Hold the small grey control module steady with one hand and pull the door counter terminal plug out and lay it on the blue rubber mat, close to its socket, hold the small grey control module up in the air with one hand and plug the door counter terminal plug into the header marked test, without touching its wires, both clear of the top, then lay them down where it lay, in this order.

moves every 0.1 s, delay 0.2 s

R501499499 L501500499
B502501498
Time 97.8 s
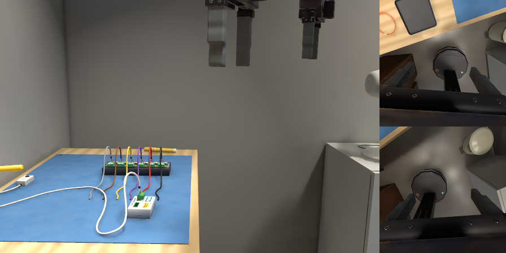C510 R570498460500600500540500592110e646433468 L516502380500600500540500592110e554435314

B508502494
B516504489
B524506484
B531508479
B536510475
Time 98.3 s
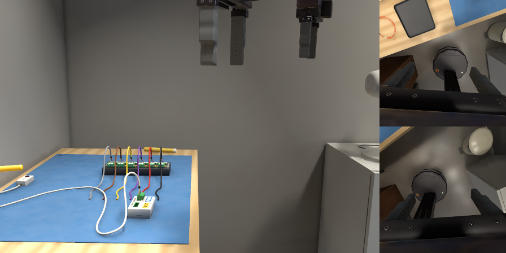C510 R567498463500600500543500590110e642433469 L511502385500600500543500590110e545435318

B541511471
B546512468
B549512465
B550512464
B551513464
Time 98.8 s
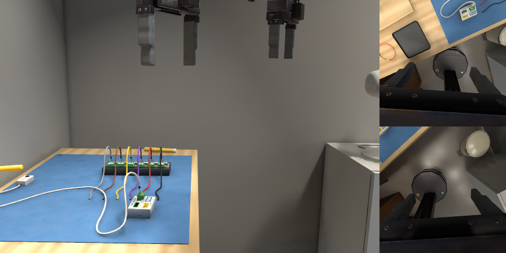C510 R554498475500600500553500585110e630433471 L489502403500600500553500585110e516435333

B550513465
B548512467
B544511469
B540510472
B535509475
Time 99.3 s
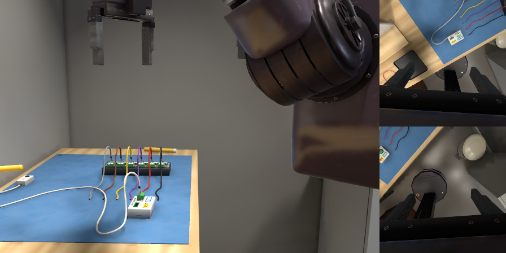C510 R541498490500600500564500577110e616433477 L467502428500600500564500577110e485435354

B529508480
B521506485
B514504490
hold
hold
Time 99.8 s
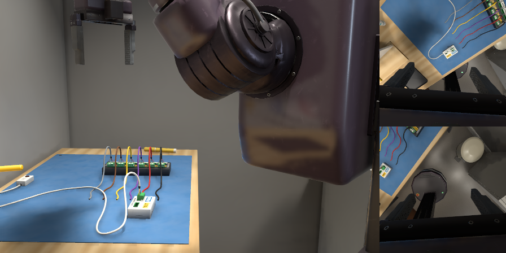C510 R535498499500600500569500572110e610433480 L457502442500600500569500572110e470435367

hold
L501499499
hold
hold
hold
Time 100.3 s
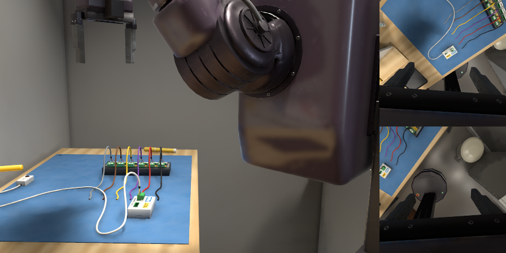C510 R535498499500600500569500572110e609433480 L457502442500600500569500572110e470435368

hold
hold
hold
R502499501 L500500499
R504499506501502501500
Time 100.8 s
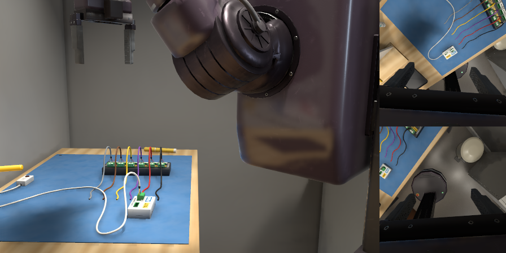C510 R535498499500600500569500572110e609433480 L457502442500600500569500572110e469435367

R507499510501504503500
R511499513501505504500
R515498517502506505500e518507500 L502499499
R518499521502507506500e522509500
R519501523502508507500e525514502
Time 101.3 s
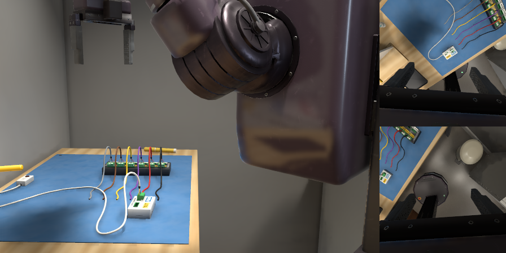C510 R540498506494600502575503567110e616436481 L457502442500600500569500572110e469435368

R520505524501509508500e527518504
R522508524501510509500e529522505
R522512524500510509500e530526506
R520516522500509510500e528530507
R516521519499508510500e527535508
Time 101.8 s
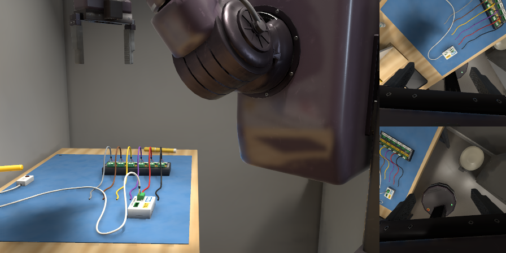C510 R551502520479598505584515553110e632448483 L457502442500600500569500572110e469435368

R510526515498507510500e523539511
R503530512498505510500e517542514
R494533507497503509500
R484535501497502509500
R475534495497500509500e499548521
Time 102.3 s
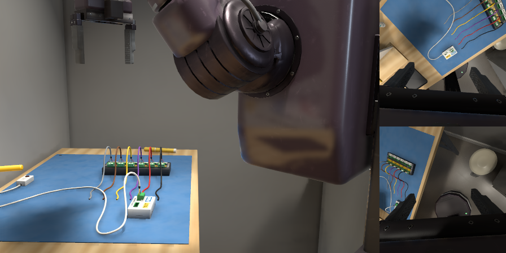C510 R554517528461592504584534542110e645471489 L457502443500600500569500572110e469435368

R466532487498497508500e491549525
R458529481499494508500e483545526
R451525475500492507500e476542526
R447520468501490506500e468536528
R445514462503489506500e461528527
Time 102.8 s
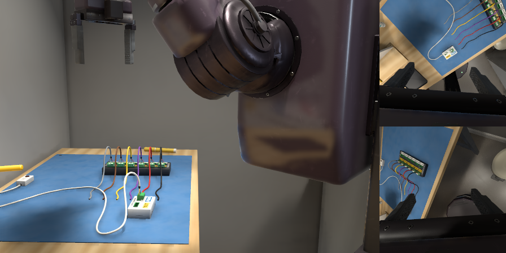C510 R534535521447585497574548546110e638496502 L457502442500600500569500572110e469435368

R446509457505488505500e459520524
R449506453507487504500e453513523
R454503451508486504500e451504520
R460502450509486503500e451499516
R466501452511486503500e450493512
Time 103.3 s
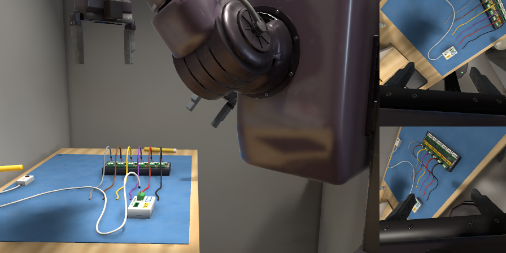C510 R505540498442581491556548567110e614505515 L457502442500600500569500572110e470436368

R472501454512487502500e455488510
R478503458513488502500e456485506
R483503462513488502500e461481504
R488504467513489501500e463480499
R492504473513491501500e467480497 Le500500503
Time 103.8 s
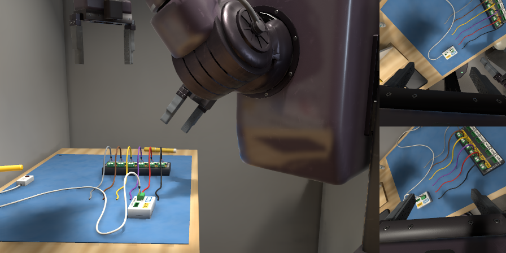C510 R490542474440580495535531588110e589498520 L457502442500600500569500572110e469435368

R496505478512492501500e472482496
R497504482511493501500e476481495
R499505486509494501500e482485495
R499503490508495501500e487487496
R500503493506496501500e490490496
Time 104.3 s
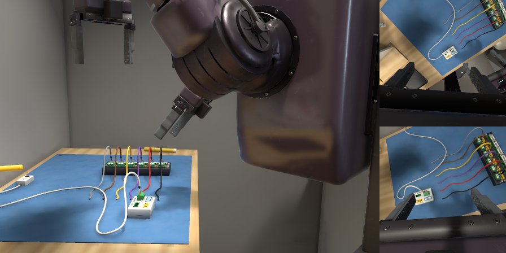C510 R487545463439579504521511597110e574487517 L457502442500600500569500572110e469435367

R501502495504497500500e492492496
R501501497503498500500
hold
hold
hold
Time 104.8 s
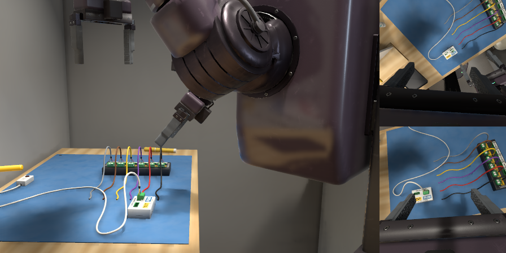C510 R486546461438578507516504599110e570483516 L457502442500600500569500572110e469435367

R501499499
R501500498500500500484 L501501499500501500460
R500501498 L501504499501505499460e502499498
R500503497 L501508499503511498460e500500494
R499505494500500501500 L502513499504518496500e493505491
R499507492501499502500 L502519499505525495460e483512491
R498509491 L501524499506531494460
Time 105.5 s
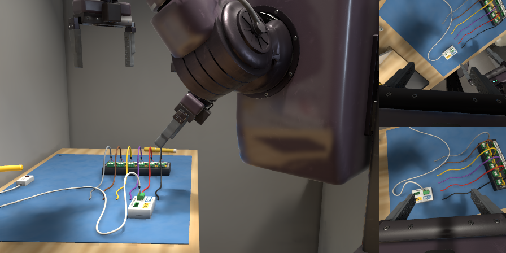C510 R486548460438578507516504599108e569484515 L457505442503600502578497563100e469436364

R497510490501499501500 L502526499507534493460
R497510490500499501500 L503526499508534493468
R498510490500498502500 L503526498508534494500e479522498
R499510491 L503526498507534494500e480521503
R499510491501499502500 L503526498507534493500e483519507
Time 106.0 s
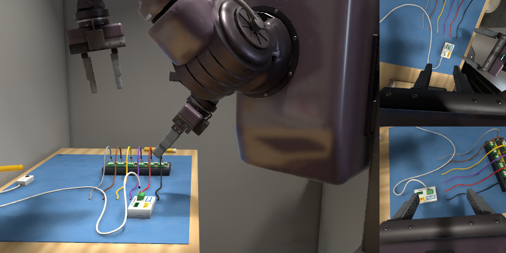C510 R484553455436577506514503599094e563488514 L458519442518598508598481506031e458446360

R498510490501499502500 L502526498507535493500e486516510
R499511490501498501500 L502526497507534493500e487517513
R498510491 L503525498508533493500e490515515
R498510491500499502500 L503526499509532493500e489517515
R499510490501499502500 L503527501511529491500e488521515
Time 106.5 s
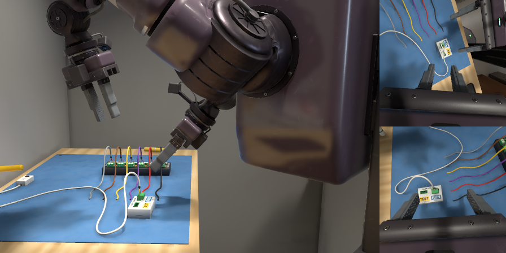C510 R483559450434575506511502599094e558491512 L458534441536593503577472442032e450455364

R499510490501499502500 L504527503512526489500e487524514
R498510490500499502500 L503527505513523488500e488526515
R498510491500498501500 L503528506514521486500e489527517
R499510491501498501500 L504528506514521485500
R499509491501499502500 L504526506514519486500
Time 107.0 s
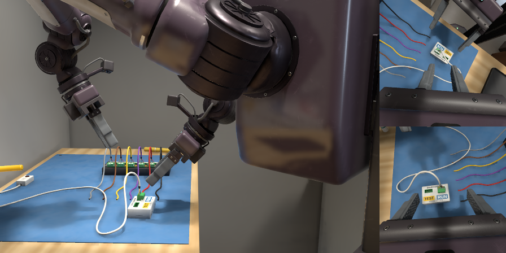C510 R481565445431573505509501600094e553496510 L459549443555583500532479408032e443468372

R499508491 L504522505512517488500
R500507493500499501500 L504518504510514491500
R500504496 L503512503507509494500
R501502497 L502506501504505496500
L502502500
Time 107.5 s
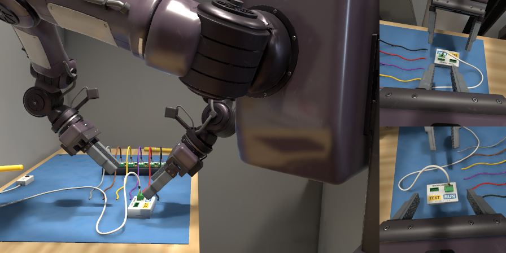C510 R480570441430571504506500600094e551500508 L461562446573569496497497400032e443475383

hold
hold
L501499499500500500500
hold
hold
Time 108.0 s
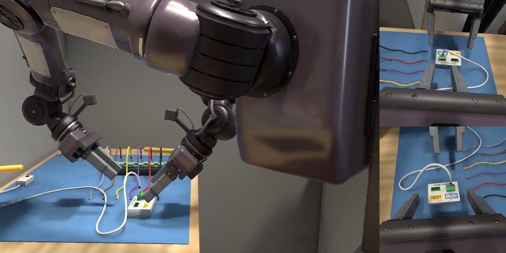C510 R480571440430571504506500600094e550500508 L461563446574567496494500400032e443476384

R503498499
hold
hold
R501499500
hold
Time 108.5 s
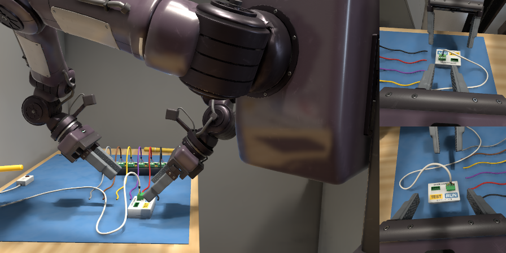C510 R480571440430571504506500600094e550500508 L461563446574567496494500400032e443476384

R500500500 L503501500
R499502500 L506503500
R498506500 L512507499
R495510500e499501500 L518513499
R492513500501499501500e498501499 L522516499
R492513500e498502500 L522517499
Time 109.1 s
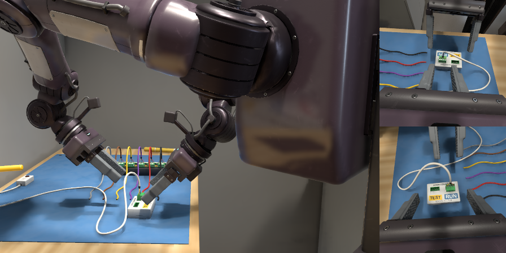C510 R478574440430571504506500600094e550501508 L465567446574567495494500400032e442479383

R494512501 L520515499
R497510501 L517512499
R499508500 L513509499
R500505499 L508505499
R501503499 L505502499
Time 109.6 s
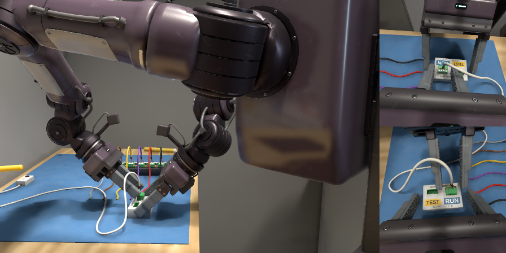C510 R475580441429571504505499600094e549503507 L475575445574567496494500400032e440485381

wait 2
R501499500500500500460
R501499500500500500460
R501499500500500500460
hold
R501499500500500500460
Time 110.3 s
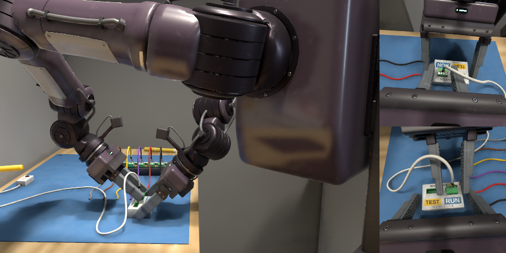C510 R475581441429571504505499600091e549503507 L475575445574567496494500400032e440486381

R501499500500500500460
R501499500500500500490
R501499500500500500490
R501499499500500500490
hold
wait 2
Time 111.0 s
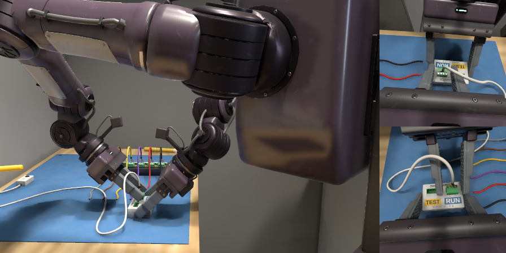C510 R474581441430571504505500600075e549503507 L475575445574567496494500400032e440486381

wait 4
L502499499
L503499499
hold
hold
L500500500
L499500500501499500469
hold
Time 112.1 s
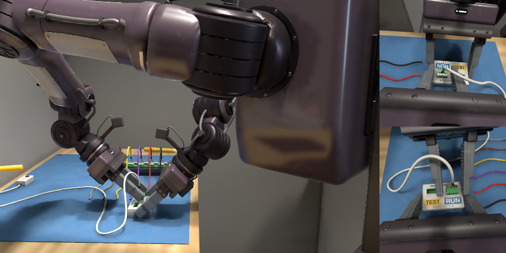C510 R474581441430571504505500600075e549503507 L476575445574567496494500400032e440486381

hold
hold
hold
hold
hold
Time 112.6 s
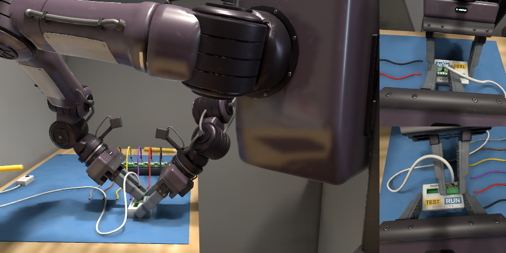C510 R474581441430571504505500600075e549503507 L475575445574567497495501400020e440486380

hold
R501500500
R502501500 L501498500499500501500
L501497500495500501500
R502502500 L501497501493500501500
L501497501499500501500
L501497500506500500500
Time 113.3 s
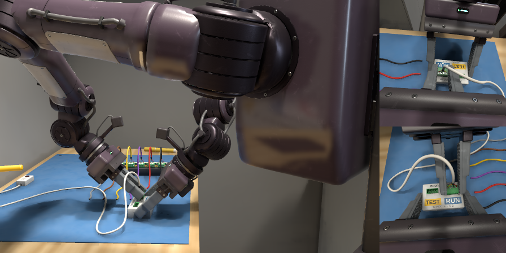C510 R474581441429570504505500600075e549503507 L475575445574567493495495400020e441485383

R502502499499500499500 L501497498511500499500
L501497498511500499500
L501497499502500500500
L501497501492500500500
L501497503487500500500
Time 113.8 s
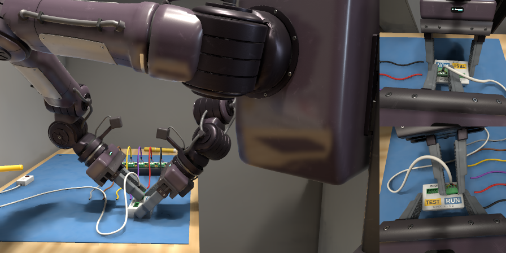C510 R474581440429570504505500600075e549503507 L475575445574568501495506400020e439486376

L502497502488500501500
L501497500498500501500
L501497498508500499500
L501497497513500498500
L500497497512500499500
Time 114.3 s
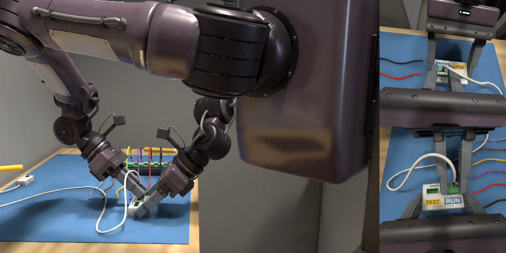C510 R475581441429570504505500600075e549503507 L476575446573568495495498400020e440485381

L501497500502500500500
L501498502493500500500
L501498502493500500500
L501498501
hold
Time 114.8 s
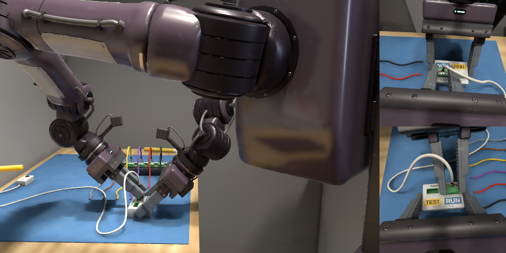C510 R475581441429570504505500600075e550503507 L475575445574568497495500400020e440486380

hold
hold
L501498500499500501500
L501498500495500501500
L501497501493500501500
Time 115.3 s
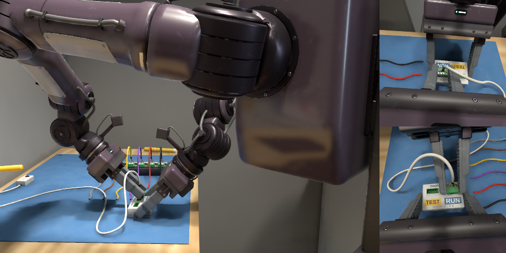C510 R474581441429570504505500600075e550503507 L475575445573568496495500400020e440485380

R502503500 L501497500498500500500
L501497499506500500500
L501497498511500499500
L501497498511500499500
L501498499502500499500
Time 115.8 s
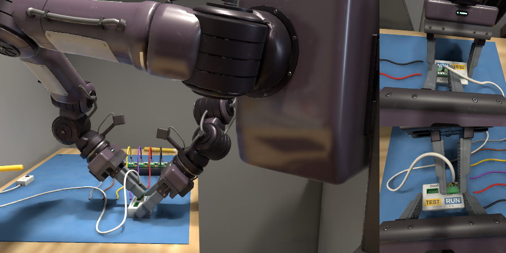C510 R474581441429570504505500600075e549503507 L475574445573568499495503400020e439486378

L501498501492500500500
L501498502487500501500
L501498502488500501500
L501498501498500500500
L501499499508500500500
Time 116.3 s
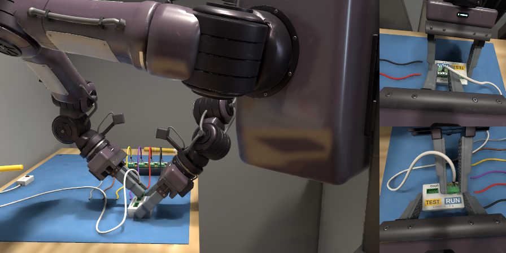C510 R474581441429571504506500600075e549503507 L475574445573568491495492400020e441484384

L501499498513500500500
L501500497512500499500
L501500499502500500500
L501499501492500501500
L501499502493500501500
